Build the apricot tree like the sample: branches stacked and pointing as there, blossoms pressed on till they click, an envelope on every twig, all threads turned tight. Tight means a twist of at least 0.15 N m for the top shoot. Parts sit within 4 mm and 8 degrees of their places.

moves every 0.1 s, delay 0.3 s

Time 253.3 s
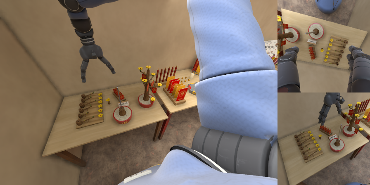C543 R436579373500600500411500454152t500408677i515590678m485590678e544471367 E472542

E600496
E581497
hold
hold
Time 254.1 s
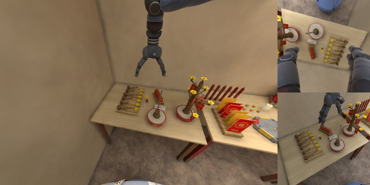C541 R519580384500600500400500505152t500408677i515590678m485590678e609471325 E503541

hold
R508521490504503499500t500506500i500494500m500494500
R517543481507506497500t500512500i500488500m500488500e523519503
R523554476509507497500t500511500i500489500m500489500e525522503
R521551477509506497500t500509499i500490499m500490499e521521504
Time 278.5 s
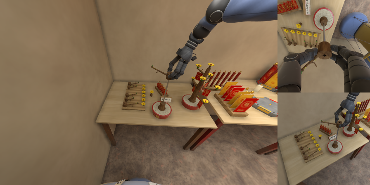C541 R551581383459591495506497400035t500471676i515530678m485528678e654488299 E503541

R499502499
R499504499
R499504499
R499504499
R498504499
R498505498
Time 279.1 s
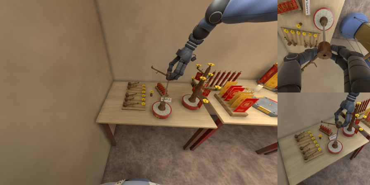C541 R551583383459591495506497400035t500471676i515530678m485528678e655489299 E503541

R499504498
R499502499
R499500499
hold
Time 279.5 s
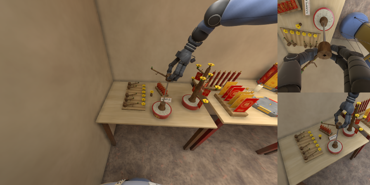C541 R551585383459591495506497400035t500471676i515530678m485528678e655490300 E503541

hold
R499519499
R499539499e504519510
R499550499e504523513
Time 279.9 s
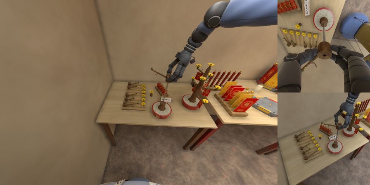C541 R551586383459591495506497400035t500471676i515530678m485528678e655490300 E503541

R499548499e504523513
R499547498e503523513
R499548498501499500500e503524513
R498548498e502525514
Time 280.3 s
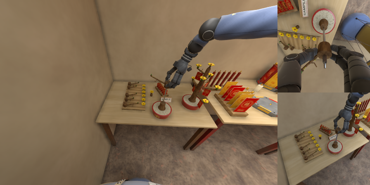C541 R551605383459591494507497400035t500471676i515530678m485528678e656498305 E503541

R499548498
R499545498e506537513
R499541498e509546512
R499534498e509544509
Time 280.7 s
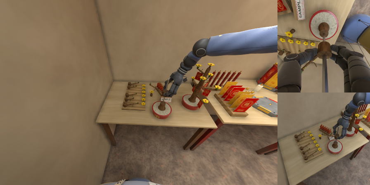C541 R551626383459591494508497400035t500471676i515530678m485528678e656508311 E503541

R499526498
R499514498
hold
hold
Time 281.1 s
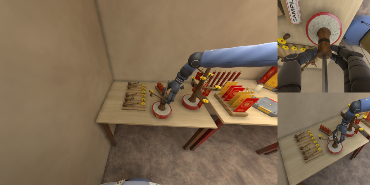C541 R551641383459591494507497400035t500471676i515529678m485528678e659523315 E503541

hold
hold
R499500499
R499502500
R499503500
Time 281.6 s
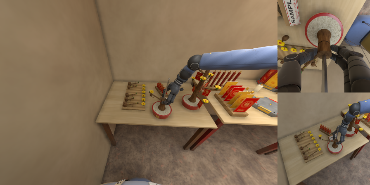C541 R551642383459591495507498400035t500471676i515529678m485528678e659524315 E503541

R499498499t500512496i500489497m500491497
R499498499t500513496m500490497
hold
hold
hold
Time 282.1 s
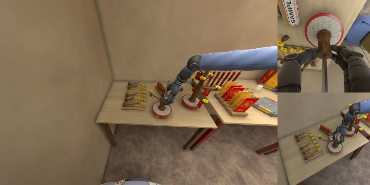C541 R551643383459591495507497400035t500471676i515529678m485528678e659524316 E503541

hold
Rt500511497i500490498m500492498
Rt500505499i500496499m500497499
R499498499t500499500i500501500m500501500
Rt500498500i500502500m500502500
Rt500497500i500503500m500503500
Rt500496500i500504500m500504500
Rt500493500i500507500m500507500
Rt500494500i500505500
Rt500496500
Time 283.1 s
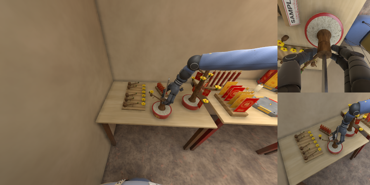C541 R551643383459591495507497400043t500467677i515533678m485532678e659524316 E503541

hold
R501492500t500492500i500507500m500508500
R507482500t500492500
R513474501i500506500
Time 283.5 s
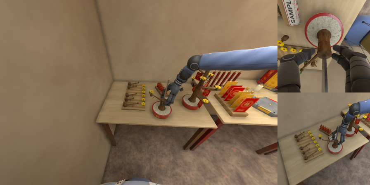C541 R551643383459591494507497400054t500461677i515538678m485537678e659524316 E503541

R519471501
R520467501e507485484
R515460501
R505452500
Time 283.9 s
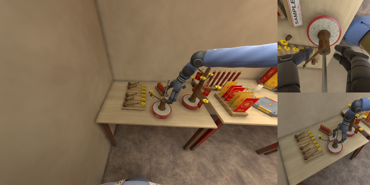C541 R555635383459591495507498400068t500454677i515544678m485544678e661522312 E503541

R495445498
R487441498e493474495
R482443498e489473498
R474452500499501500500e486477504
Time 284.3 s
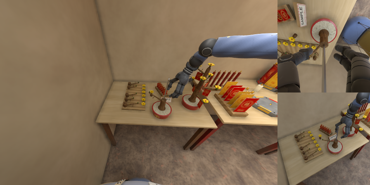C541 R559615384459591495507498400069t500454677i515545678m485545678e664513304 E503541

R465467501499503499500
R454484504500504499500
R444500506500505499500
R439508507500506500500e469500534
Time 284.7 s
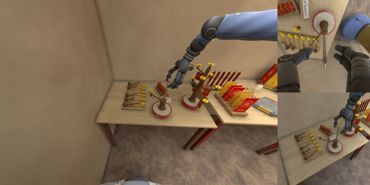C541 R549595384460591495505497400069t500454677i515545678m485545678e658502306 E503541

R437511507501506500500e466500535
R437511506501506500500e465503535
R437512506501507500500e462505536
R437512507501507500500e459506535
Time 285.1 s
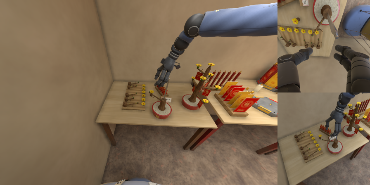C541 R525597387461592499497497400069t500454677i515545678m485545678e644500320 E503541

R436512507501507500500e456506534
R440515507501507500500e457509532
R446521507501508500500e460513530
R455531506501509500500e465520528
